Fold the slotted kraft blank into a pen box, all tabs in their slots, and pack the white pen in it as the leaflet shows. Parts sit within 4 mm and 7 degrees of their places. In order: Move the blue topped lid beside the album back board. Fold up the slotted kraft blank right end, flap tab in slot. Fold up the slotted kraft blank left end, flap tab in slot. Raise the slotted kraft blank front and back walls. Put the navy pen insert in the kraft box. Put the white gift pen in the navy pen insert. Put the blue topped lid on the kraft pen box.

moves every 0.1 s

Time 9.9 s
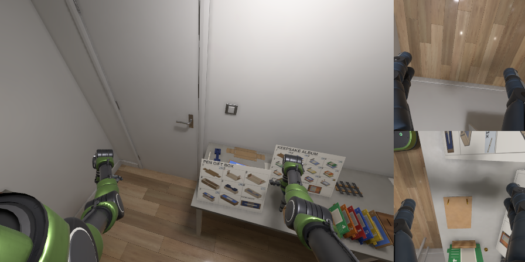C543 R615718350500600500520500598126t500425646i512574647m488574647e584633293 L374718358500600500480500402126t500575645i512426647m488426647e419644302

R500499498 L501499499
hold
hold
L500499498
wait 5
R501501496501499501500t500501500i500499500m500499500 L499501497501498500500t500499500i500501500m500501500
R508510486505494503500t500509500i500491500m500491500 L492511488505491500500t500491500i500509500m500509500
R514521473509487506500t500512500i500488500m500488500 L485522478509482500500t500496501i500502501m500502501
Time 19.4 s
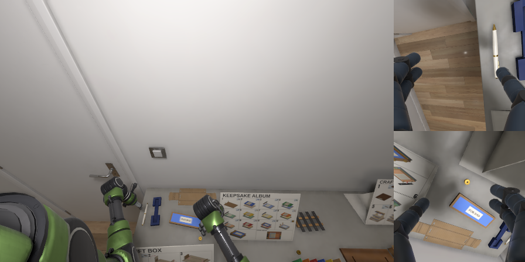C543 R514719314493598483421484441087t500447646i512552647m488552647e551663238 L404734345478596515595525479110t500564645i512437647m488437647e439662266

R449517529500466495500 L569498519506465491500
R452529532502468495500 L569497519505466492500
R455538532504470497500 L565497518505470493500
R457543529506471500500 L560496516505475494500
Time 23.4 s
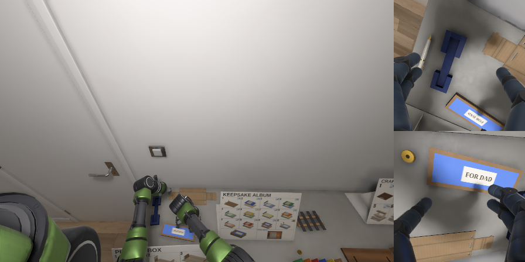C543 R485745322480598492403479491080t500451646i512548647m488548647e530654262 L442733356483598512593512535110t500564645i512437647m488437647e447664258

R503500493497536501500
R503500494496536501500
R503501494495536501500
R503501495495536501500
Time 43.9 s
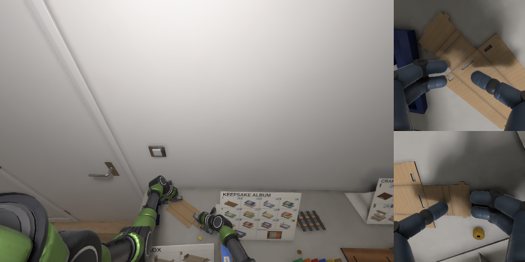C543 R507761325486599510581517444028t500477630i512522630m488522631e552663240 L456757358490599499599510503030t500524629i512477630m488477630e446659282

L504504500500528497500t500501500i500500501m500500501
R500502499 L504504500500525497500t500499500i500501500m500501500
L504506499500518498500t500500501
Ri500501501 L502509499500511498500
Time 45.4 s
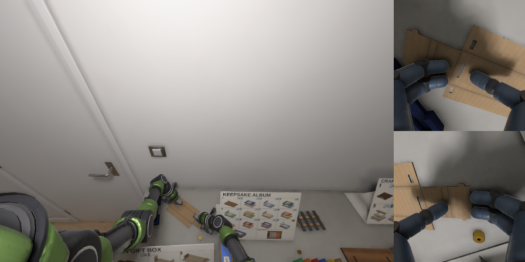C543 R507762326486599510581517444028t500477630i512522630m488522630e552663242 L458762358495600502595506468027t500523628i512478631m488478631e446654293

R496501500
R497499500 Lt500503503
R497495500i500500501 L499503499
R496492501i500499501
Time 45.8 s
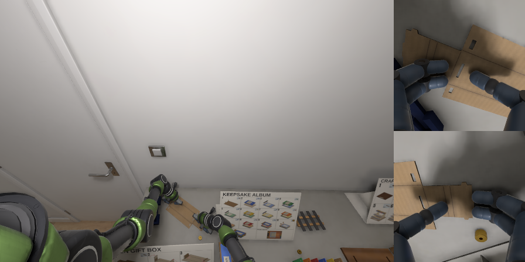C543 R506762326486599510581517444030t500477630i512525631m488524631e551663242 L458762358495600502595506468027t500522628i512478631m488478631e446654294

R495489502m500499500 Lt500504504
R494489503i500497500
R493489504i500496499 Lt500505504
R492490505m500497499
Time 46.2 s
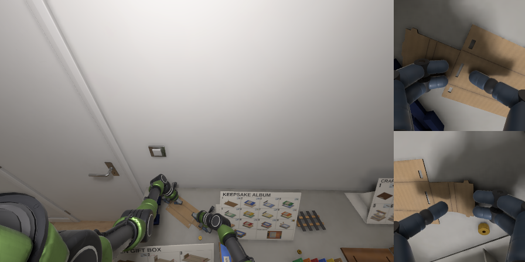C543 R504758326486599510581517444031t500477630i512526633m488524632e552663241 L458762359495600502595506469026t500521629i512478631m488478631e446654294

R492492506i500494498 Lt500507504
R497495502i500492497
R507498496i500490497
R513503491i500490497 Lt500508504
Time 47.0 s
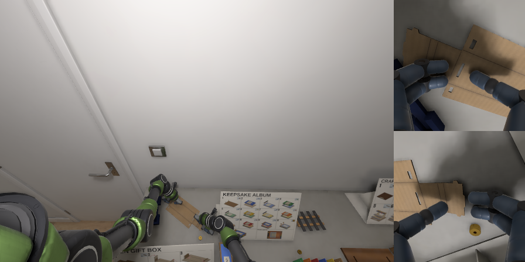C543 R508760324486598510581517444027t500477630i512520630m488522631e553663239 L458762359495600502595506469027t500522629i512478631m488478631e446654294

R500507500i500502501 Lt500509504
hold
hold
Lt500509504
hold
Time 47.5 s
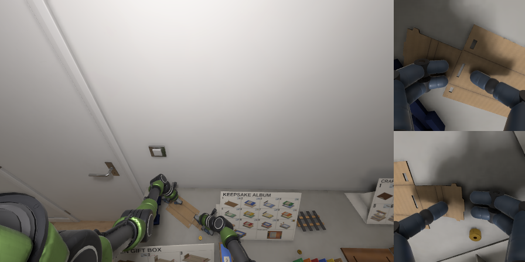C543 R508762324486599510581517444028t500477630i512522631m488522631e553663240 L458762359495600502595506469027t500523629i512478631m488478631e446654293

R499500500
R495500503
R491499505500501500500 Lt500510505
R491496505
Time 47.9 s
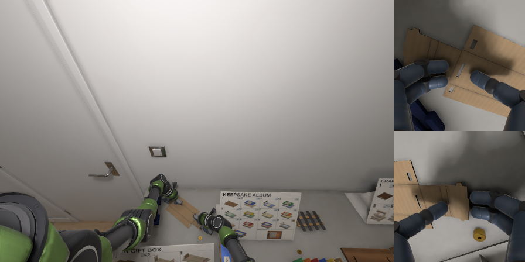C543 R506762325486599510581517443028t500477630i512522631m488522631e552663241 L458762359495600502595506469028t500523629i512478631m488478631e446654294

R493492504
R494489504
R493488505
R491489506i500498499
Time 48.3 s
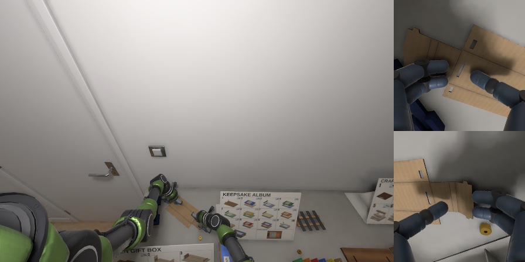C543 R504759327486599510581517443030t500477630i512524631m488524631e552663241 L457762359495600502595506469028t500523629i512478631m488478631e446654294

R491491506m500498499
R500494500i500497499
R510498492 Lt500510504
R516505488i500498500m500498500
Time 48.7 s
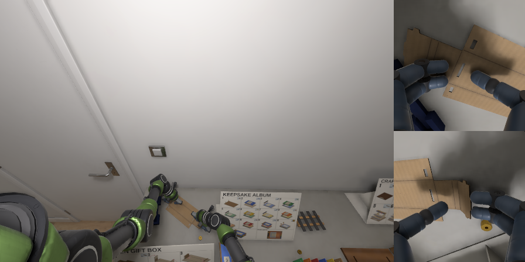C543 R505757326486599510581517443028t500477630i512522630m488522630e552663240 L458762359495600502595505468028t500524629i512478631m488478631e446654293

R515510489m500499500
R509514493i500500501
R503514498i500501500m500501500
R500509501i500501500
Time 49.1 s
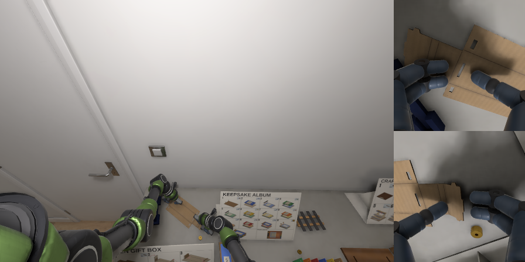C543 R507761324486599510580517443028t500477630i512522631m488522630e553663239 L458762359495600502595505469029t500524629i512478631m488478631e446654294

hold
R500501499
hold
hold
R498501501499500498500t500505500i500495500m500495500
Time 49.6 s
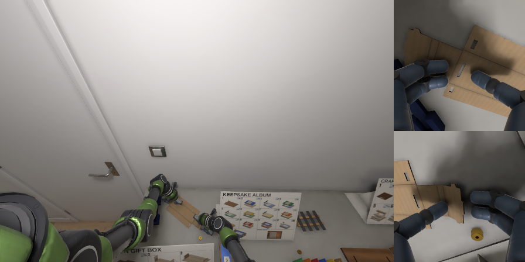C543 R507762324486599510580517443028t500477630i512522631m488522630e553663240 L458762359495600502595505469029t500524629i512478631m488478631e446654294

R496501503498501496500 L501504497
R494501503494500492500t500505500i500495500 Lt500508504
R495499503492500489500t500505500i500495500m500495500 L501503497
R496499502491500488500t500505500i500495500m500495500
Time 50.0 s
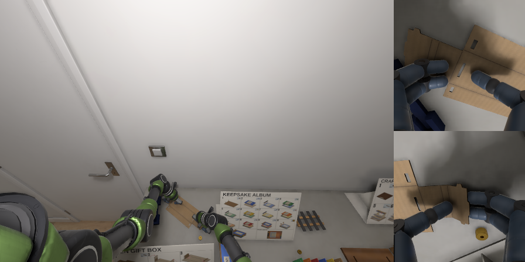C543 R506762325496600503582505442015t500484629i512516631m488516630e550663244 L458762359495600502595505469029t500524630i512478631m488478631e446654293

R497499503493500490500t500505500i500495500m500495500
R497499502495500493500t500505500i500495500m500495500
R496500502497500495500t500505500i500495500m500495500
R496500502497500496500t500505500i500500499m500495500 Lt500507504
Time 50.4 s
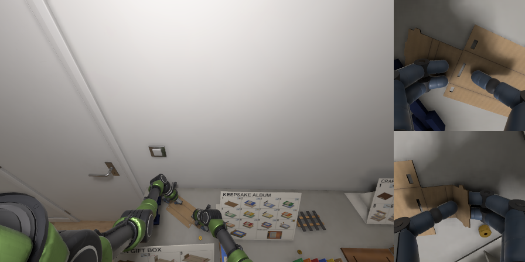C543 R504762326504600497581495442004t500490629i512511631m488511631e547662249 L458762359495600502595506469029t500524630i512478631m488478631e446654293

R496500502496500494500t500504501i500501500m500500499
R497499502494500492500t500504501m500501500
R498498502493500491500t500500499i500497500m500498499 Lt500507504
R498491502495500493500t500501498i500495498m500495498 L501504497
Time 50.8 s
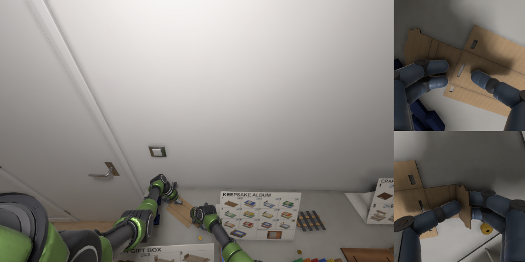C543 R504762327513599490580483443001t500493629i512512631m488512631e544660255 L458762359495600502595506469029t500524630i512478631m488478631e446654293

R496483503t500502497i500494497m500493497
R492478506
R489479508 Lt500506503
R491486506t500503499i500497499m500497499
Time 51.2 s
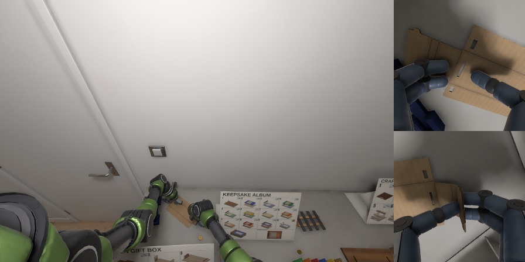C543 R501755329515598489580481443000t500493628i512509630m488509630e543659256 L458762359495600502595505469029t500524630i512478631m488478631e446654293

hold
hold
R500499500
Rt500504498m500496499
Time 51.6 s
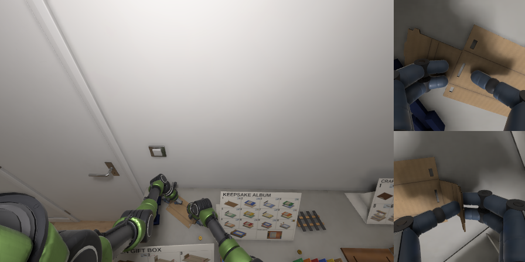C543 R500754329515598489580481443000t500493628i512509630m488509630e542659256 L458762359495600502595505469029t500524630i512478631m488478631e446654293

hold
Rt500503498m500497499
R502502498503500505500t500501499i500499499m500499499
R504506497507500511500t500499500i500501500m500501500
R506509495511499515500t500498500i500502500m500502500
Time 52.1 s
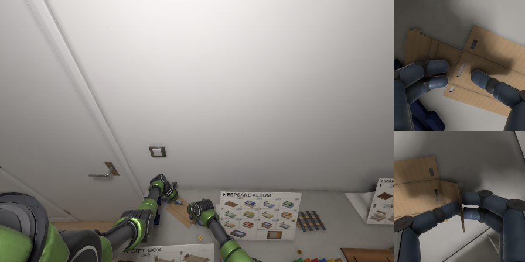C543 R500755329510599492581487443000t500493628i512509630m488509630e544660254 L458762359495600502595505469029t500524630i512478631m488478631e446654293

R507510495513499517500t500497500i500503500m500503500 Lt500506503
R506512495513499518500
R506514496513500518500t500498500
R503512499510501514500
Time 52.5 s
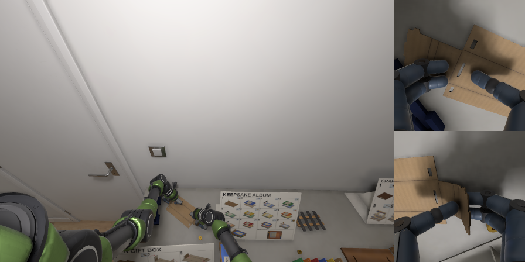C543 R501759328489599507582512444004t500490628i512512630m488512631e550662245 L458762359495600502595505469028t500524630i512478631m488478631e446654293

R499508502m500499500
R496503503499500498500
R495501503493500489500 Lt500506503
R495501503490500485500m500498499
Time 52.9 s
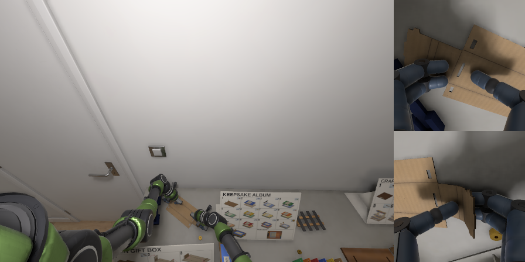C543 R501761329488599508581515444006t500490628i512514630m488513631e549662247 L458762359495600502595506469028t500523630i512478631m488478631e446654294

R496503503489500484500
R497504503491500487500m500497498
R497503503494500490500t500498502i500497499m500496498
R496502503m500496498
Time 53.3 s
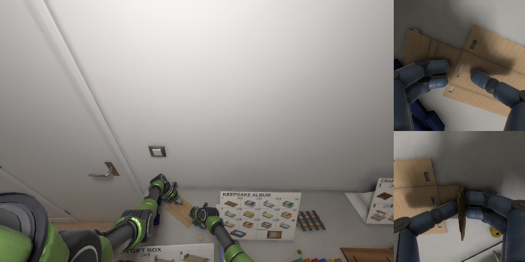C543 R500762329503600498582496443005t500491627i512514631m488513631e544660254 L458762359495600502595506469028t500523630i512478631m488478631e446654293

R496501503498501497500i500497499m500496498
R496500502i500497499m500496498
R497499502t500497503
R497499502500500500500
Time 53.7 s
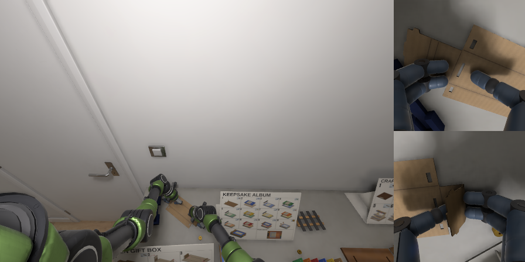C543 R499763330506600496582493443005t500491627i512514631m488513631e543659257 L458762359495600502595506469028t500523630i512478631m488478631e446654293

Rt500496503i500496498m500494497 Lt500506503
hold
hold
R500500499504500505500t500487503i500502498m500500497
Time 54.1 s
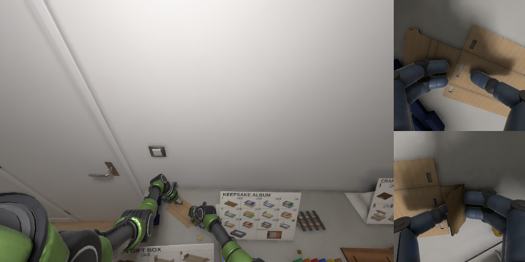C543 R499763330505600496582494443005t500491628i512514631m488514631e543659257 L458762359495600502595506469028t500523629i512478631m488478631e446654294

R502501498508501511500t500475503i500513498m500510497
R501500499510501513500t500471502i500516498m500513497
R499499501509501512500t500475500i500514500m500515498
R495496504507500510500t500484499i500505501m500508501
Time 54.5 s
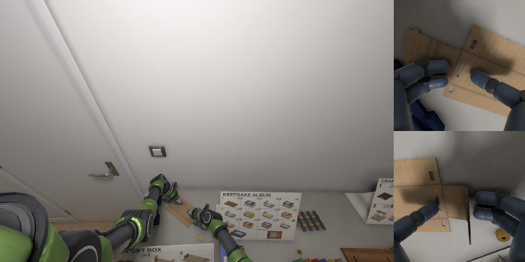C543 R499762330491599507581511442048t500462630i512528629m488527628e547661250 L458762359495600502595506469028t500523629i512478631m488478631e446654293

R492491506505500507500t500502499m500503502
R491489506504500506500t500507500i500499501
R490487506504500505500t500508500
R489488507504500506500
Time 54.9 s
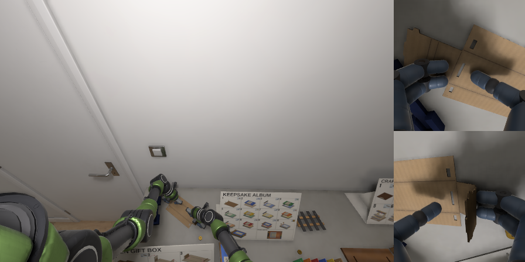C543 R496759332484598512580520443042t500469629i512529630m488529630e548662249 L458762359495600502595506469028t500523629i512478631m488478631e446654293

R488488508505500506500
R487490509505500507500m500499501
R488492509505500507500
R489495508504500507500
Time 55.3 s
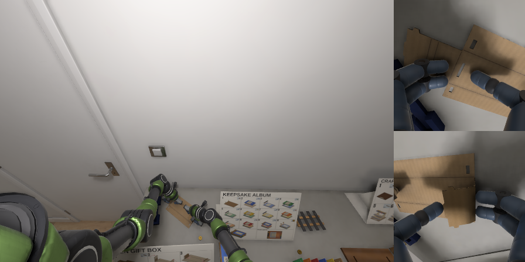C543 R491756336476596517578530445040t500471629i512528630m488528631e548662249 L458762359495600502595506469028t500523629i512478631m488478631e446654293

R491496506504500505500i500499500m500499500
hold
R498498501501500502500 Lt500507503
R499499500
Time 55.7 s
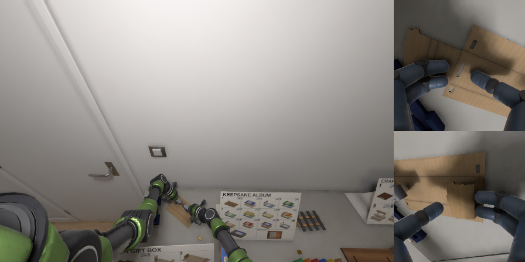C543 R489755337472594520577534446040t500471629i512528630m488528631e547661250 L458762359495600502595506469028t500523629i512478631m488478631e446654293

Rm500498499
hold
hold
hold
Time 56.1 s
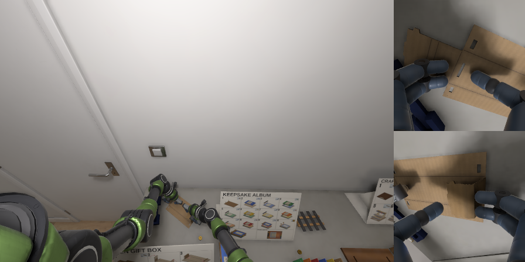C543 R489755337472594519577534446040t500471629i512528630m488528630e547661250 L458762359495600502595506469028t500524629i512478631m488478631e446654293

R501500499501501501500t500505500i500495500m500499500
R502500499t500510500i500492500
R503501498502500502500t500502499i500499499m500499499
R504500498502500502500t500500498i500500499m500498499 Lt500506503
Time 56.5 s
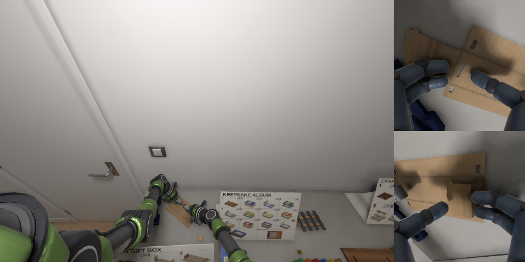C543 R489755337471593521576536446032t500476629i512524630m488527630e547661250 L458762359495600502595506469028t500524629i512478631m488478631e446654293

R505501496t500497499
R506502495t500503499i500497500m500494500
R507503494499500499500m500495500
R508504494498500497500
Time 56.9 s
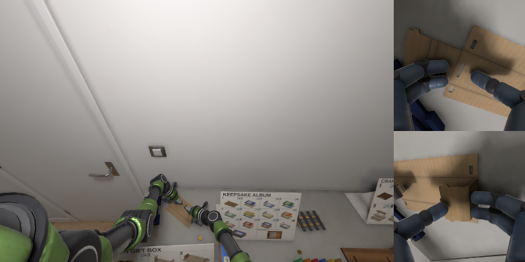C543 R491756335471593521576536446027t500478628i512522630m488522630e548662248 L458762359495600502595506469028t500523629i512478631m488478631e446654293

R508505493494500492500i500498500
R507506494491500488500t500502500i500498500m500498500
R505505496490500487500t500503500i500497500m500498500
R503503498491500487500m500497500
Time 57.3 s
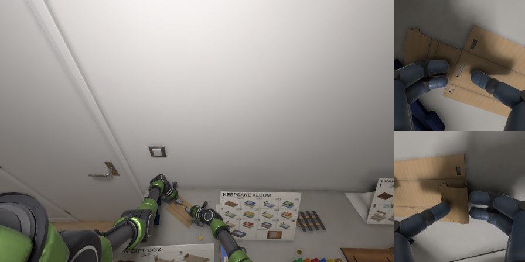C543 R494758334483598512579521443022t500480628i512520630m488520630e547662249 L458762359495600502595506469028t500523629i512478631m488478631e446654293

R502502499492500488500m500498500
R502502499493500489500i500498500
R503502498t500502500m500499500
R504503497m500499500
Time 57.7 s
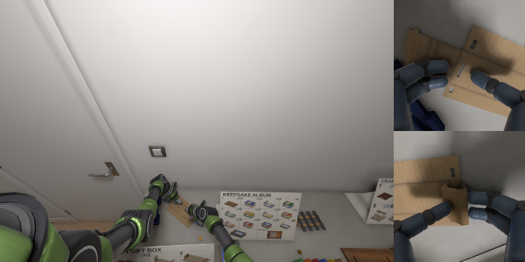C543 R495759333494600505581508442019t500481628i512518630m488518630e545660253 L458762359495600502595506469028t500524629i512478631m488478631e446654293

R505503496499500499500i500499500m500498500
R505503496i500499500
R504502496t500501500i500498500
R504502497t500502500m500499500
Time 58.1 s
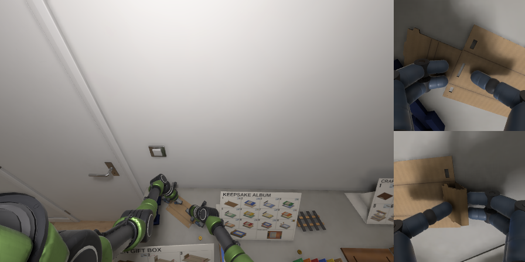C543 R496760332494600504581507442017t500482628i512516630m488517630e545660253 L458762359495600502595506469028t500523629i512478631m488478631e446654293

Rm500499500
Ri500499500m500498500
Rt500502500i500499500
Ri500498500m500498500
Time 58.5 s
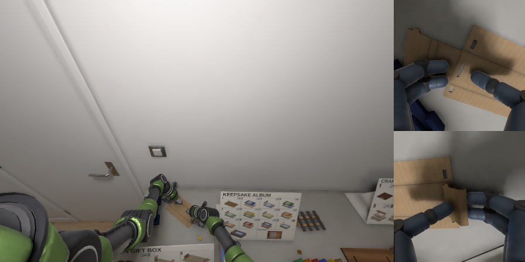C543 R497760332494600504581507442014t500484628i512516630m488515630e545661252 L458762359495600502595506469028t500523629i512478631m488478631e446654293

Rt500503499i500497499m500498499
Ri500498500m500498500
Rt500501500i500499500m500499500
hold
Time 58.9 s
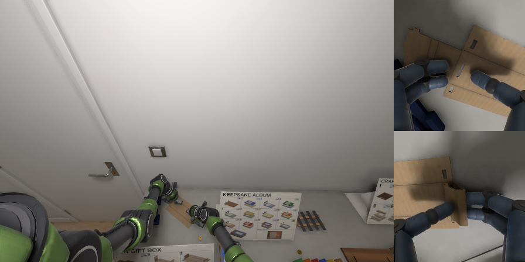C543 R497760332494600504581507442012t500485628i512514630m488514630e545661252 L458762359495600502595506469028t500523629i512478631m488478631e446654293

Rt500500501
R500500499499500499500
R499500500497500496500t500500499
R497500501495500493500t500499499i500501500m500501500
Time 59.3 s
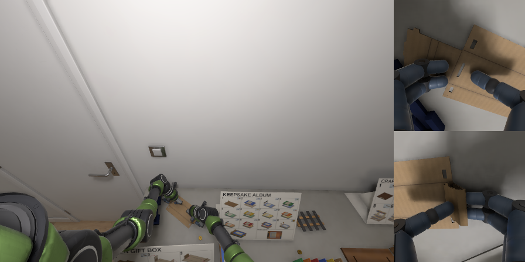C543 R496760332497600502581504442012t500485628i512514630m488514630e545660253 L458762359495600502595506469028t500523629i512478631m488478631e446654293

R496501503492500489500t500497500i500503500m500503500 Lt500506504
R495501503490500486500
R495501504489500485500
R496500503490500486500
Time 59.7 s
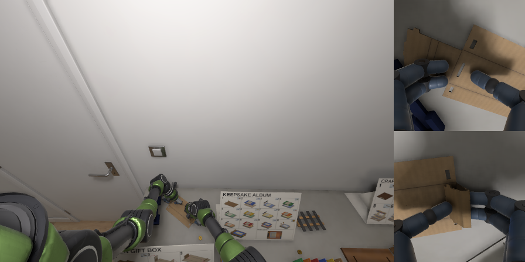C543 R495761333513599490580484443018t500482628i512517630m488517630e538656263 L458762359495600502595506469028t500523630i512478631m488478631e446654293

R498499501493500490500
R499499500497500495500
Lt500506503
hold
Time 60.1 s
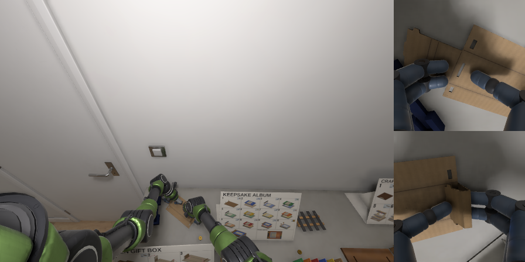C543 R495761333519597486579477443018t500482628i512518630m488518630e533652269 L458762359495600502595505469028t500523630i512478631m488478631e446654293

R501499499
hold
hold
Rt500498501i500499501m500499501
Ri500496501m500496501
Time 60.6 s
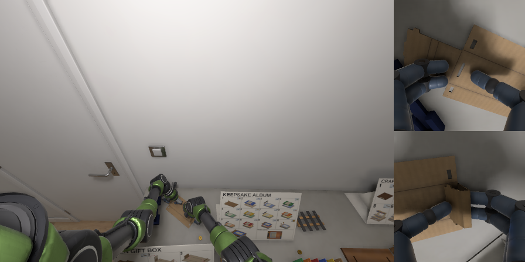C543 R495761333519597486579477443019t500481629i512517630m488517630e533652269 L458762359495600502595505469028t500523630i512478631m488478631e446654293

Rt500499501
Ri500495500m500495500
Rt500502499i500499499m500499499
Rt500505498i500498498m500498498
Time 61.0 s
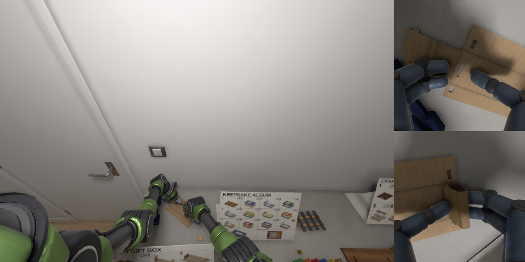C543 R495761333519597487579477443017t500480629i512515631m488515631e533652269 L458762359495600502595506469028t500523630i512478631m488478631e446654293

Rt500508496i500497497m500497497
Rt500507497
Ri500495498m500495498
R501500500
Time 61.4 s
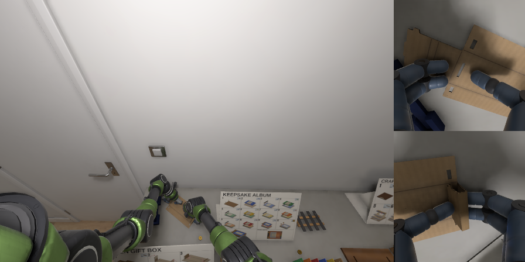C543 R495761333519597486579477443011t500485627i512513630m488513630e533652269 L458762359495600502595505469028t500523630i512478631m488478631e446654293

Rt500503499i500495498
Rt500503499i500496499m500496499
Rt500503499
Rt500503499i500497499m500497499
Ri500497499m500497499
Rt500503499
Rm500496499
Ri500496499
Rt500503499
hold
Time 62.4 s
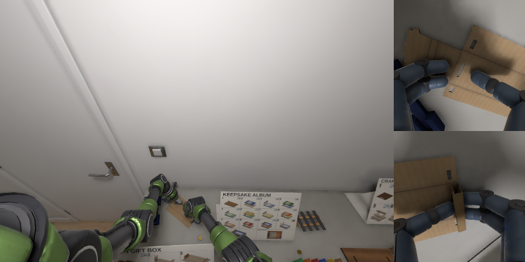C543 R495761333519597487579477443006t500487627i512510630m488510630e533652270 L458762359495600502595506469028t500523630i512478631m488478631e446654293

R501500499500499500500t500504499
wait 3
Rt500503499
R502501498t500502499i500497499m500497499
hold
Lt500506502
R502500498
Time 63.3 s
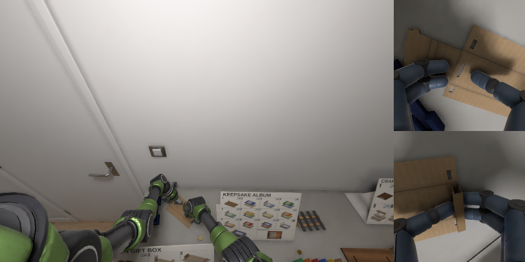C543 R495761333519597487580477444006t500487628i512510630m488510630e533652269 L458762359495600502595506469028t500524629i512478631m488478631e446654293

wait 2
Rt500503499 Lt500505503
hold
R502498498
R503497498 Lt500505504
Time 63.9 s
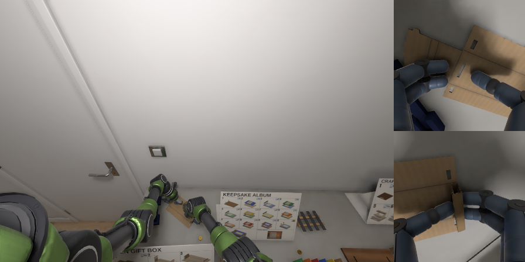C543 R495761333519597487580477444006t500486628i512510630m488510630e534653269 L458762359495600502595506469029t500524629i512478631m488478631e446654293

R503496498
R503497498
hold
R502499498
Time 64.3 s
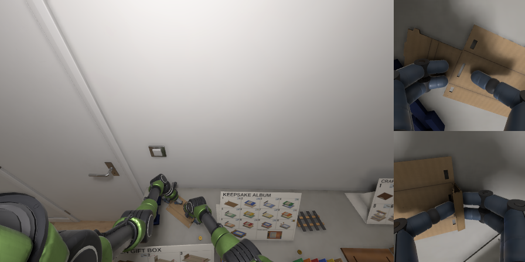C543 R496760332519597487580476444005t500487628i512509630m488509630e535654267 L458762359495600502595505469029t500524630i512478631m488478631e446654293

Ri500498499 Lt500505503
Rt500501500m500499500
Ri500499500
R500498500501500501500
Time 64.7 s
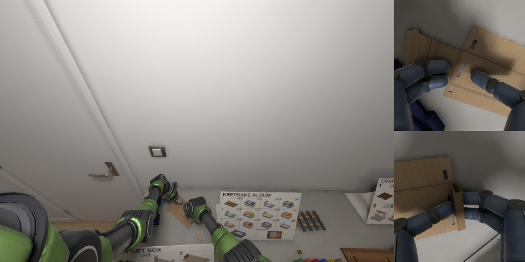C543 R496760332519597487580476444005t500487628i512510630m488510630e535654267 L458762359495600502595505469028t500524630i512478631m488478631e446654293

R500498499503500504500t500501500i500499500m500500499
R500499499505500507500t500500499i500500499
R501499499507501510500t500498499i500502499m500502499
R502500499508501511500t500496499i500504499m500503499
